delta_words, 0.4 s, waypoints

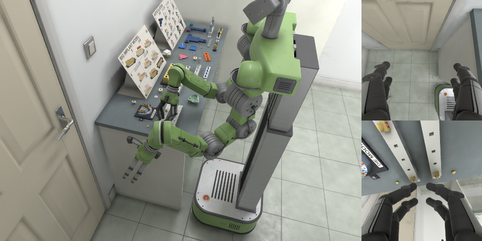R -52 1009 1001, -25 87 -43, 87 1 -49, 18, tips 19 -17 147, 18 17 147, -18 17 147, -18 -17 147. L -149 905 638, -44 89 12, 26 0 97, 126, tips 18 74 147, 18 -74 147, -18 -74 147, -18 74 147. Base. Camera 1085, 2 71 70, 100 -3 0

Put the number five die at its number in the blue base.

R right 31 down 9 near 21 ccw 13 open 1t500499500i500500500m500500500r500500500 L right 0 B500500500
